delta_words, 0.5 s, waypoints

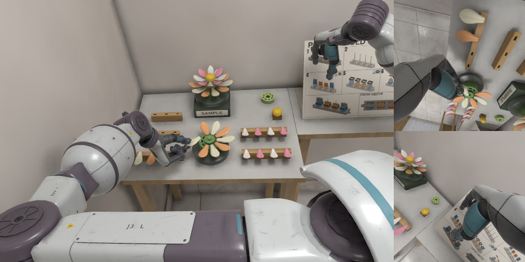R 357 678 902, 0 100 0, -25 0 97, 46, tips 22 12 153, 22 103 155, 8 54 93. L -127 820 720, 74 38 56, 17 -90 39, 0, tips 22 -49 153, 24 -70 154, 9 -55 79. Base. Camera 928, -8 72 69, 99 11 0

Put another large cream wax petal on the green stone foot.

R near 1 tipaway 0 close 1t500500500i500500500m500500500 L right 7 down 10 away 2 cw 5t501491497i501509497m500499499 B500500500
